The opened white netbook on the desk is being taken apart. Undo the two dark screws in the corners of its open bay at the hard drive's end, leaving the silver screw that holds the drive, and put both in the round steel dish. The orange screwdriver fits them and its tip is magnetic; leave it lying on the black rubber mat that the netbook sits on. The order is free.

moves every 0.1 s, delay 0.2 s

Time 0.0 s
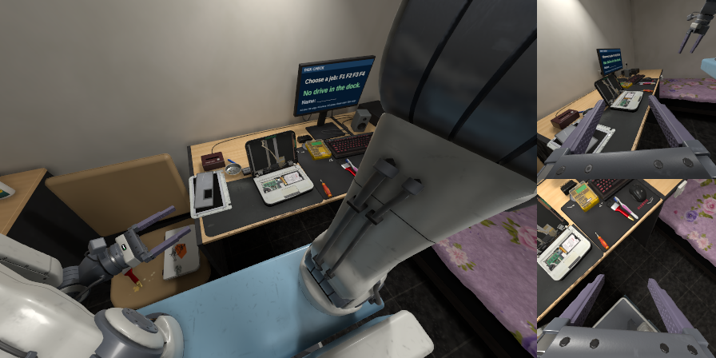C549 R585606326514590541587509451080e527504268 L438616314571507570570503429080e386539272

hold
R500501501500499500500
R499504503501498501465
R498508507501495502500
R497513511502492504500
R496518516503488505500
R494523521505485507500
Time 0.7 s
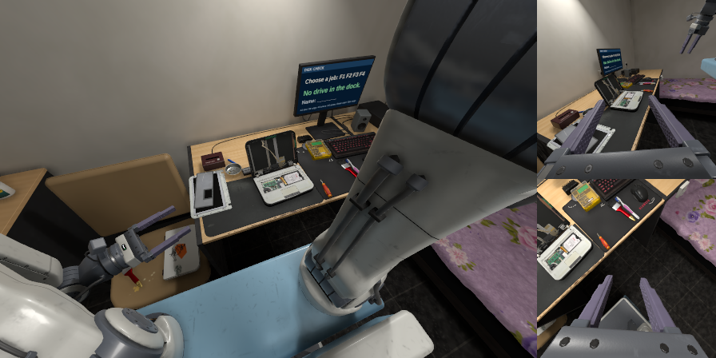C549 R585607327512590542588510453045e530503270 L438616314571507570570503429080e387539272

R493529525506483507500
R492533529508481507500
R492536532510480506500
R492539535512480505500
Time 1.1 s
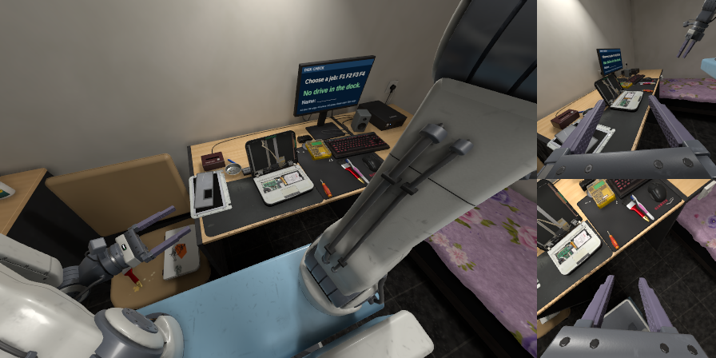C549 R583613332500589546592517466045e540503276 L438616314571507570570503429080e387539272

R492541537513481503500
R493542538514482501500
R493544539514484498500
R493545540514485495500
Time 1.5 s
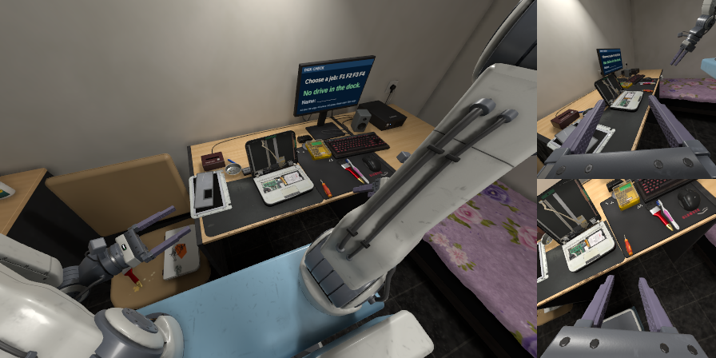C549 R580625343484583554596526488045e559509289 L438616314571507570570503429080e386539272

R494548542514487491500
R495551544513488488500
R496553543511490486500
R496553541509492485500
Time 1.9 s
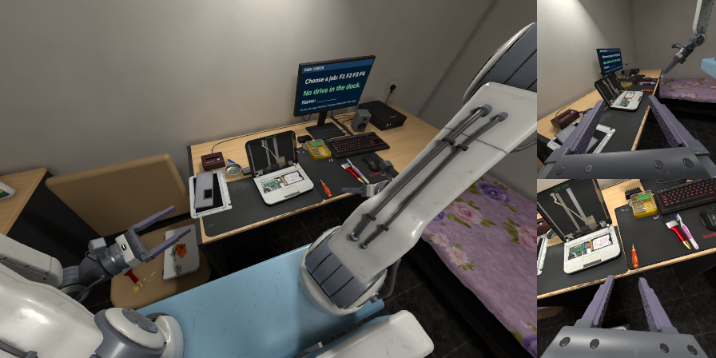C549 R578639355477575562597523508045e576521303 L438616314571507570570503429080e386539272

R496550536506494486500
R497545530504496488500
R497538523503497492500
R498532516
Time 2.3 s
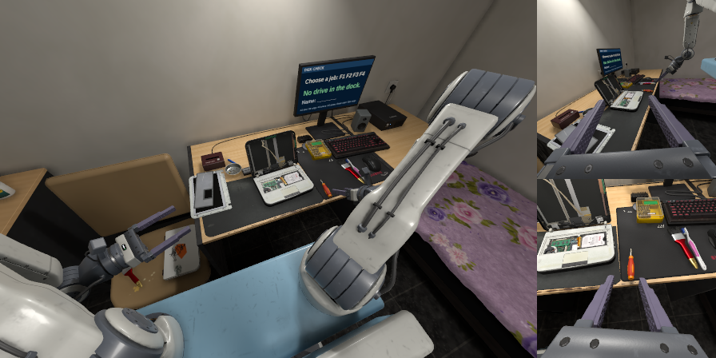C549 R577655368481571568598508520045e583537319 L438616314571507570570503429080e386539272

R498524511
R498518508500500499500
R499511505
hold
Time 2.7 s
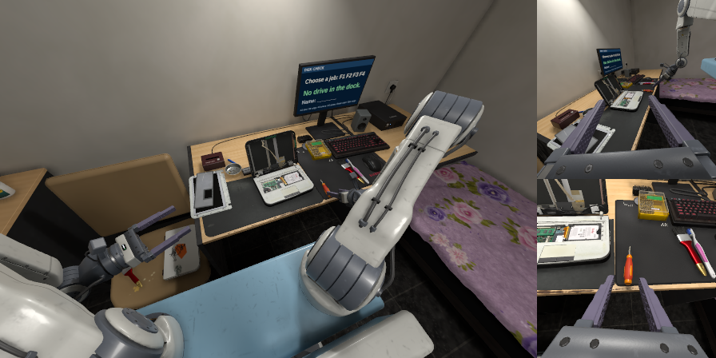C549 R576666374483570569597501522045e583548327 L438616314571507570570503429080e386539272

hold
hold
hold
hold
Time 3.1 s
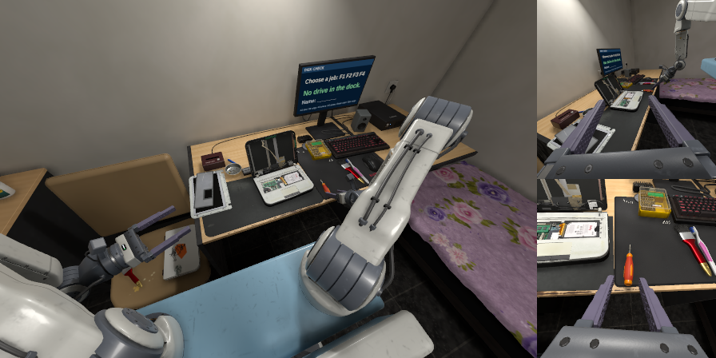C549 R576669376484571569597500522045e583551329 L438616314571507570570503429080e386539272

hold
R500503503
R500507507
R499514513
R499519518
R498521520
R497520519
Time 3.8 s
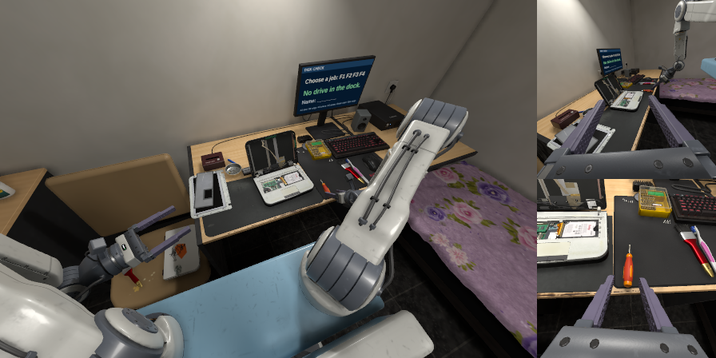C549 R576671377484571569597500522045e583553330 L438616314571507570570503429080e386539272

R497516515
R498511511
hold
hold
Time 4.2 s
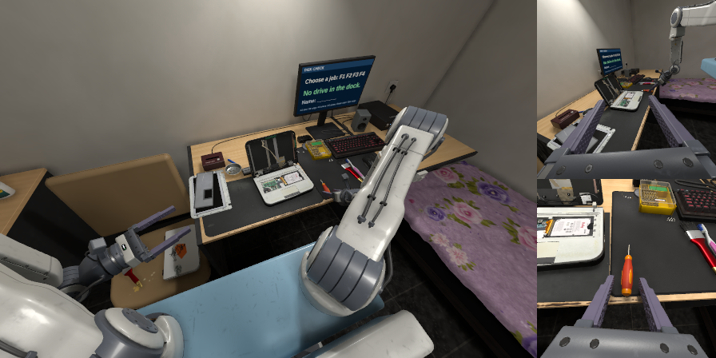C549 R575677383484571569597500522045e582559335 L438616314571507570570503429080e386539272

R500501501
R500500500500500500497
hold
R500500500500500500497
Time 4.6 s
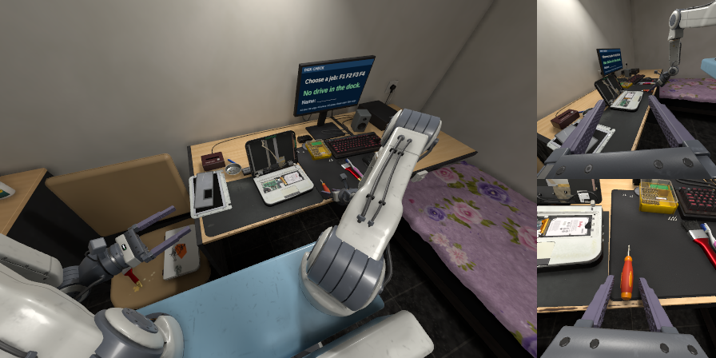C549 R575679385484571569597500522045e581561336 L438616314571507570570503429080e386539272

R500500500500500500497
R500500500500500500497
R500500500500500500497
R500500500500500500497
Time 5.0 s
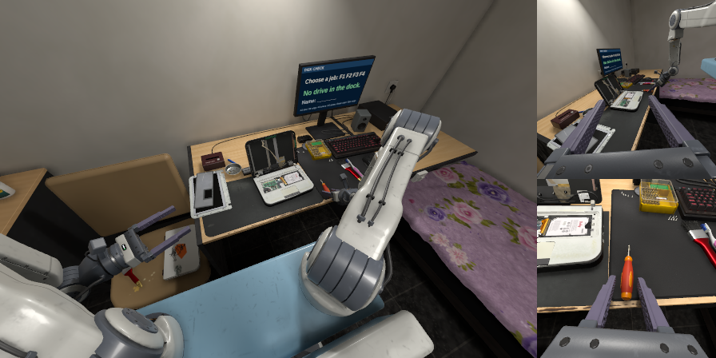C549 R575679385484571569597500522039e581561336 L438616314571507570570503429080e386539272

R500500500500500500497
R500500500500500500497
R500500500500500500497
R500500500500500500497
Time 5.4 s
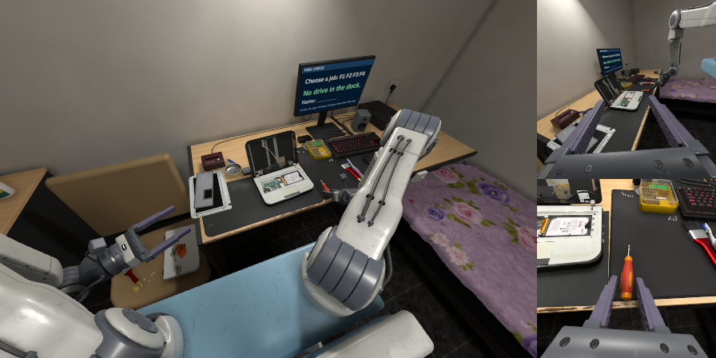C549 R575679385484571569597500522033e581561336 L438616314571507570570503429080e386539272

R500500500500500500497
R500499500500500500497
R500499500500500500497
R500499500500500500497
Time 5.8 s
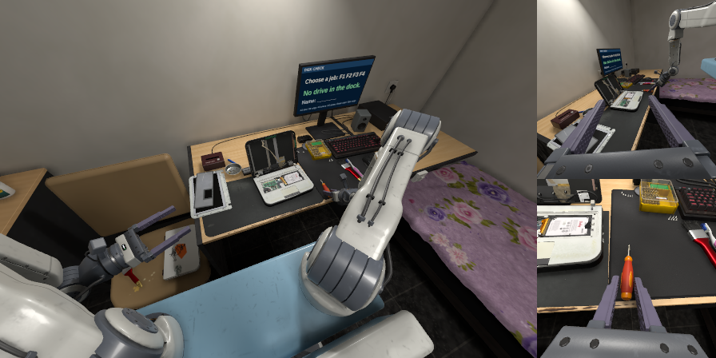C549 R575679385484571569597500522027e581561336 L438616314571507570570503429080e386539272

R500500500500500500497
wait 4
R500499500500498501500
R501498500501497503500
R502497500502494507500
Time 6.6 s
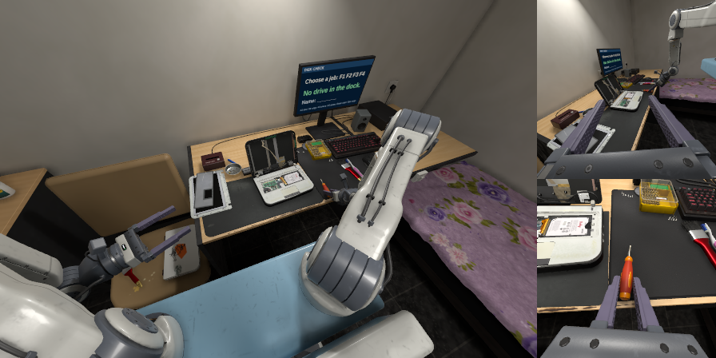C549 R575679385484571569597500522023e581561336 L438616314571507570570503429080e386539272

R503496500502492511500
R503494500502488514500
R504492499501485516500
R503491497499483517500
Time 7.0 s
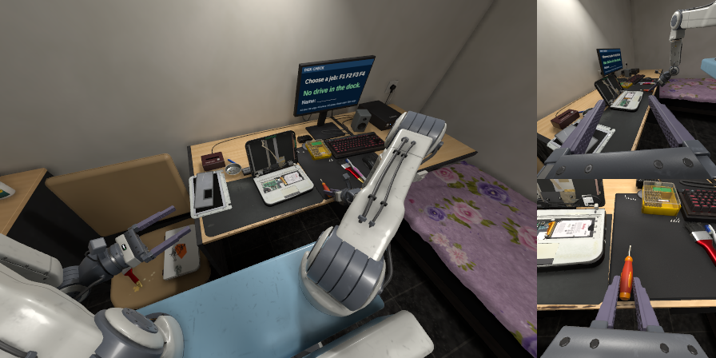C549 R575678385477569569596506527023e584562334 L438616314571507570570503429080e386539272

R501491495497483518500
R499491493495482516500
R498491492493482515500
R497490492491482513500
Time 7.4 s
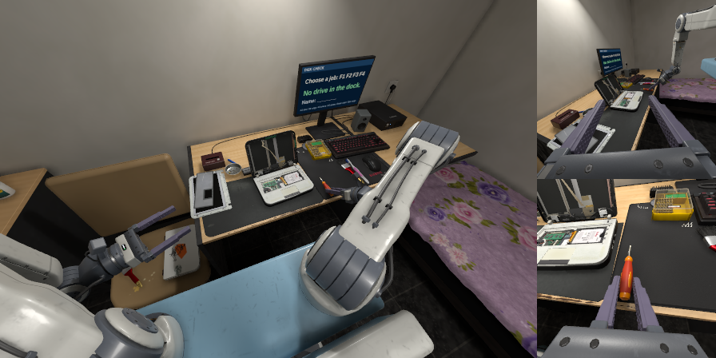C549 R576675385454562564588522542023e590565330 L438616314571507570570503429080e386539272

R495490491488482512500
R494489491487482510500
R493489491486482508500
R493488491485482506500
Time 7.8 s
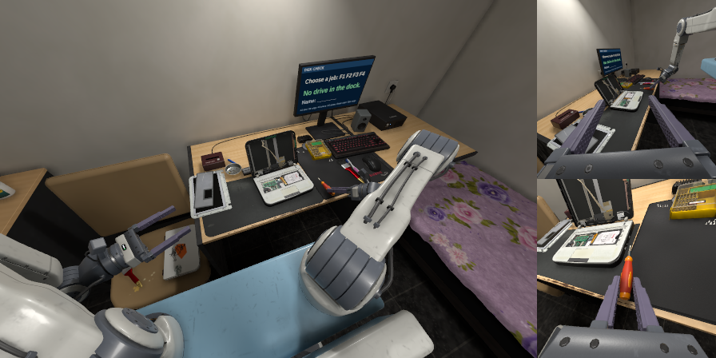C549 R575672383432558545572540557023e592571330 L438616314571507570570503429080e386539272

R492488491484482505500
R490487491483482502500
R489486492482483500500
R488485492482483497500
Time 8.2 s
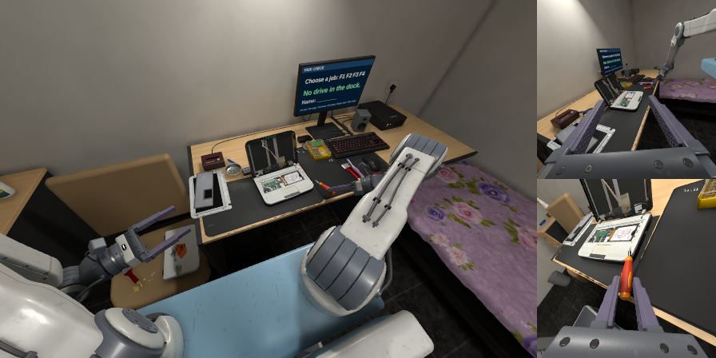C549 R572668380421558521557554562023e590575333 L438616314571507570570503429080e386539272

R488485493482484496500
R488485494482485493500 L504503504499500501500
R486484494482485491500 L509506509498501502460
R485483495483486489500 L518512518497502505500
